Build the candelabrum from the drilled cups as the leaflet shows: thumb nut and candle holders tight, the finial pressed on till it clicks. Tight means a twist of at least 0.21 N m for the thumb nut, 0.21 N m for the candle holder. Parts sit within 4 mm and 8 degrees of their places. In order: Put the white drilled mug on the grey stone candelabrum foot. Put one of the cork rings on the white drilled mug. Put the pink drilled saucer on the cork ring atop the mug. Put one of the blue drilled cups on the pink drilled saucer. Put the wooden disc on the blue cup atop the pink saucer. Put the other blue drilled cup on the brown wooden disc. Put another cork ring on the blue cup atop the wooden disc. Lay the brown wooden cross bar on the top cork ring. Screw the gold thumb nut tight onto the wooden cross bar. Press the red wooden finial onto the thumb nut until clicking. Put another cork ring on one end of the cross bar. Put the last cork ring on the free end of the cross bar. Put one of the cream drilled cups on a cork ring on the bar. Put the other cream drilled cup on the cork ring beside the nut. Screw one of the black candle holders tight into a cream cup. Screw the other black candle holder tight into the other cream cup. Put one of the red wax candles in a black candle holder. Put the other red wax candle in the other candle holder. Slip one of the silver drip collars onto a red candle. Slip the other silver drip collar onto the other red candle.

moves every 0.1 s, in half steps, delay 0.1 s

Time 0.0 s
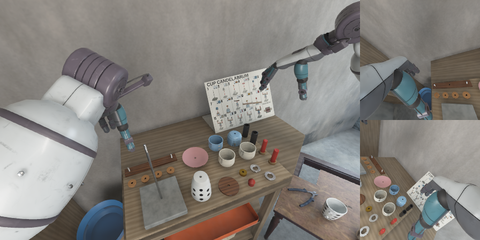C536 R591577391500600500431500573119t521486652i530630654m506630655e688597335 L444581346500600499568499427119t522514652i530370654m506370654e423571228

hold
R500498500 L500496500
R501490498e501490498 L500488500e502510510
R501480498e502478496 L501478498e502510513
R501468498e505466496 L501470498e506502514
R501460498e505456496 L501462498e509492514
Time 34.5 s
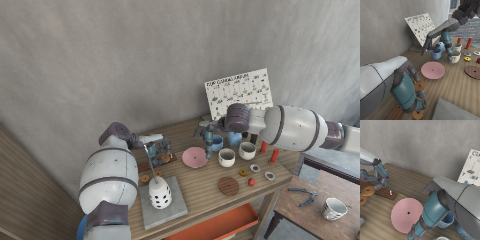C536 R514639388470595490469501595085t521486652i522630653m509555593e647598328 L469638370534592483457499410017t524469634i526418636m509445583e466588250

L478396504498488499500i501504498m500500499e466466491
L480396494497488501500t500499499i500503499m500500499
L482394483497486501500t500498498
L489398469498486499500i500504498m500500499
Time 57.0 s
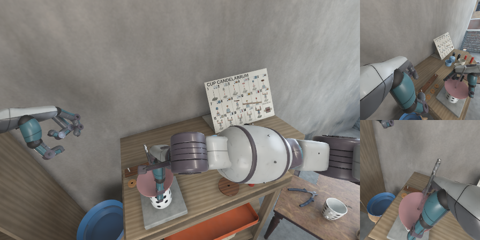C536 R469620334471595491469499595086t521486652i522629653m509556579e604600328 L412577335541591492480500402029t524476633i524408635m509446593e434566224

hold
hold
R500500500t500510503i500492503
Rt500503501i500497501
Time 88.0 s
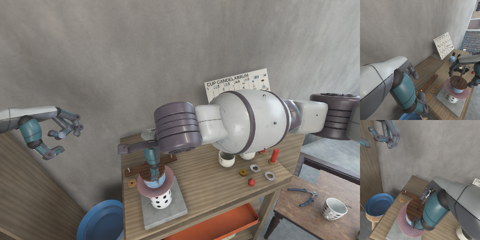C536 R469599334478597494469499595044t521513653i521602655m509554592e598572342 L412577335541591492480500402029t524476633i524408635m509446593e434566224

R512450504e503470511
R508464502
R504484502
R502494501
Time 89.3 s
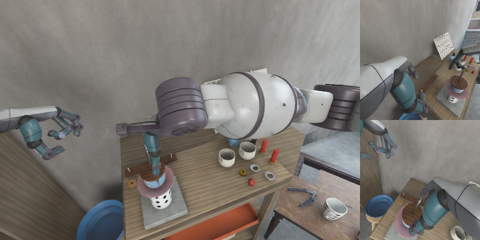C536 R472590334478597494469499595097t521492653i530624655m507595651e599567343 L412577335541591492480500402029t524476633i524408635m509446593e434566224

Rm502522500
Rt500499500m501510500
hold
hold
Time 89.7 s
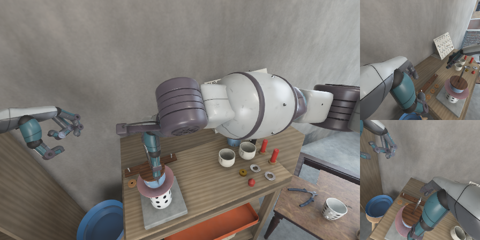C536 R472590334478597494469499595119t521486652i533630653m509629654e599567343 L412577335541591492480500402029t524476633i524408635m509446593e434566224

R510504510500498500500t500509502i500496501m500495500
R524510522500496500500t500512501i500493501m500492499
R545522542500494500500t500511501i500490501m500489500
R561530555500490500500t500509500i500490500m500489500
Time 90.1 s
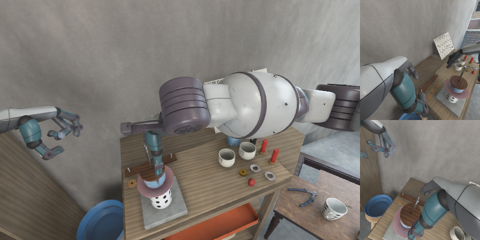C536 R474591336478597494468499595112t522493653i533626655m509626654e602568344 L412577335541591492480500402029t524476633i524408635m509446593e434566224

R573534566499488497500t500504500i500490500m500494500e604502510
R577534568499486497500t500505500i500496500m500495500e607496507
R578534571500486500500i500496500m500496500e607496503
R577538568500488500500t500504500i501500500m500498500e604500496
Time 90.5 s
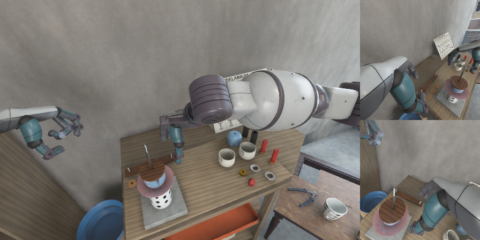C536 R487597348480598492461499592093t522502653i533614655m509616654e621568345 L413577335541591492480500402029t524476633i524408635m509446593e434566224

R576536570500488500500t500501500m500499500e599498494
R576532570501488498500t500501500i501500500m500499500e594492489
R579538569501488498500t500499500i500499500e591494487
R577536568500488500500e585490484
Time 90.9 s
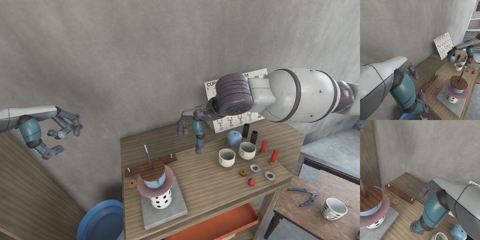C536 R505605364482598491451500587088t522504653i534614655m509613654e645567343 L412577335541591492480500402029t524476633i524408635m509446593e434566224

R577538568500488500500e581490484
R578534571500488500500
R578536571501486498500
R576536570501488498500
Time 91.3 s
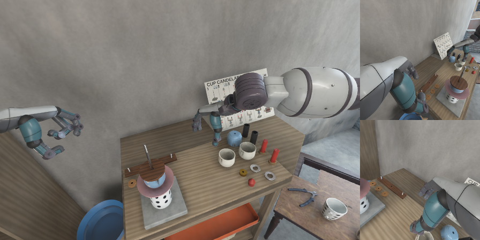C536 R521613378483598489444500583088t522504653i534613655m509613654e661565340 L412577335541591492480500402029t524476633i524408635m509446593e433566224

R576534570500488500500
R577536568500488500500e550484483
R577538568501488498500e543484487
R576536570501488498500
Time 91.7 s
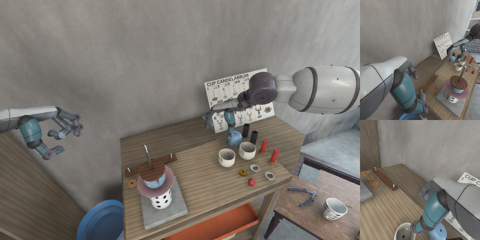C536 R535619390485598488437500578088t522504653i534613655m509613654e668563337 L412577335541591492480500402029t524476633i524408635m509446593e434566224

R579538569501488498500
R576534570500488500500
R574534569500488500500
R569534562501488498500
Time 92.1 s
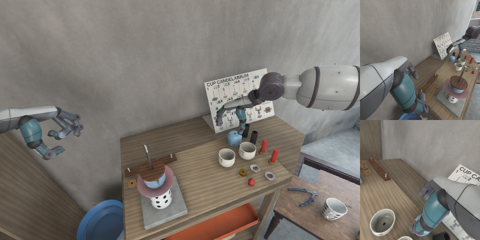C536 R553627405487598487430500571088t522504653i534613655m509613654e676562334 L412577335541591492480500402029t524476633i524408635m509446593e433566224

R553526549501492498500
R535516532501494498500
R517510516
hold
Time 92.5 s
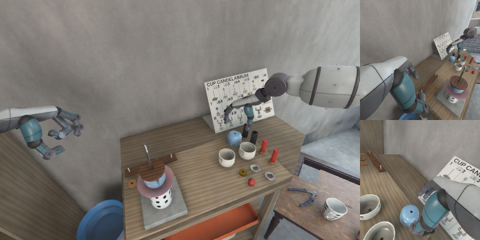C536 R563631414488598486425500567088t522504653i534613655m509613654e676563333 L413577335541591492480500402029t524476633i524408635m509446593e433566224

hold
hold
R493512492
R488526484e498502499
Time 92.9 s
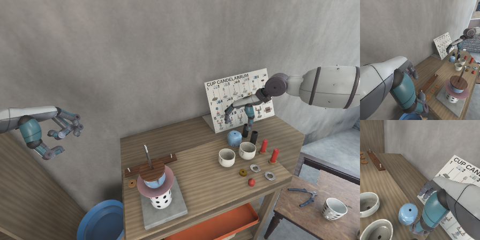C536 R563632414489598487425500567088t522504653i534613655m509613654e676563333 L412577335541591492480500402029t524476633i524408635m509446593e433566224

R485546481
R487552486
R489560487
R493554492
